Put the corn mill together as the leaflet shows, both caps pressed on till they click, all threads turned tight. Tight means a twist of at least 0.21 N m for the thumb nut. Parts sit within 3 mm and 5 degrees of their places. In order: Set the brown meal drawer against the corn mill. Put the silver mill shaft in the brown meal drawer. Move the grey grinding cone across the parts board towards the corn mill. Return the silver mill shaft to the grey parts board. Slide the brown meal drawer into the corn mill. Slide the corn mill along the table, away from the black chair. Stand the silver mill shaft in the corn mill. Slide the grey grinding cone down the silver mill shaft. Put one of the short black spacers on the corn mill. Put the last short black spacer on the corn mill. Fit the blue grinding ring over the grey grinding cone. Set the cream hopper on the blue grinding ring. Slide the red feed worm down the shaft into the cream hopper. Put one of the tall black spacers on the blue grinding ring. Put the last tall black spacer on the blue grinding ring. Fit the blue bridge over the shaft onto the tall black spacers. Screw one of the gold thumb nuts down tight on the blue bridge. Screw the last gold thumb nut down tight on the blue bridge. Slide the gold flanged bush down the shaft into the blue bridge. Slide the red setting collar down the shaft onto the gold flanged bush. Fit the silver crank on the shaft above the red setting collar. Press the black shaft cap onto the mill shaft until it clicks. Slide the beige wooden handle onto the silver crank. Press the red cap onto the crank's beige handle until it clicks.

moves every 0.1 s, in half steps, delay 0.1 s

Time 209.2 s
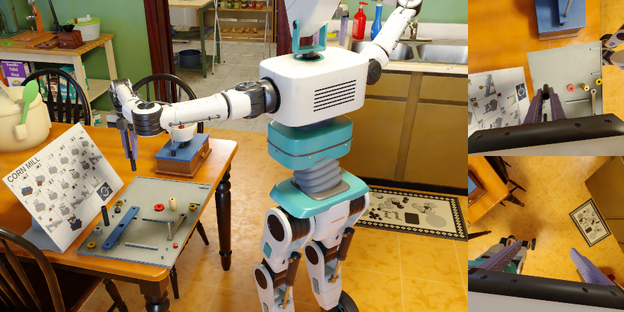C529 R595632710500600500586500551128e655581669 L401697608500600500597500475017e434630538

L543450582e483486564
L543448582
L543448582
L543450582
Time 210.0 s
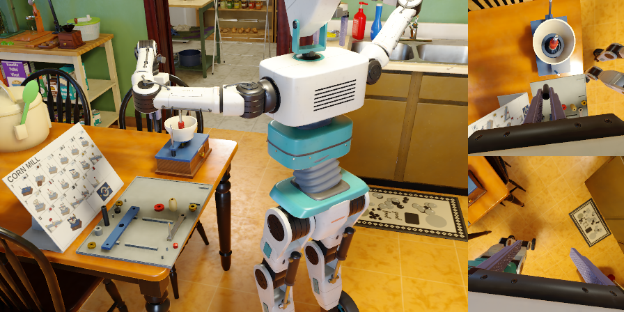C529 R595632710500600500586500551128e655581669 L420675644500600499596500474017e429625570

L543450582
L542450584
L546458585502502501500
L546468590
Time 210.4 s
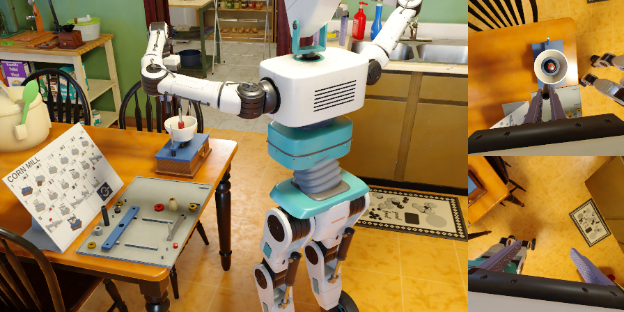C529 R595632710500600500586500551128e655581669 L429664662500600499596500474017e433619588

L547482592
L547492592
L546498590502502501500
L542500584
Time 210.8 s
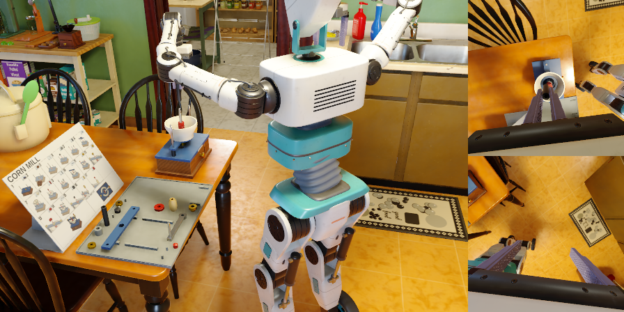C529 R595632710500600500586500551128e655581669 L438660680500600499596500473017e443615609

L532500566
L520500544
L508500521
L501500507
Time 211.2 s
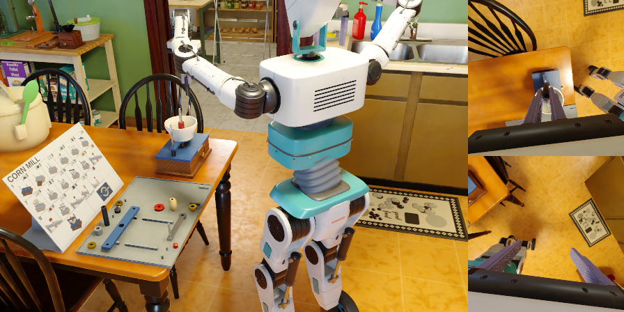C529 R595632710500600500586500551128e655581669 L446660695500600500596500472017e455613623

hold
hold
L500522500
L499544502498500499500e492516494
L499554502
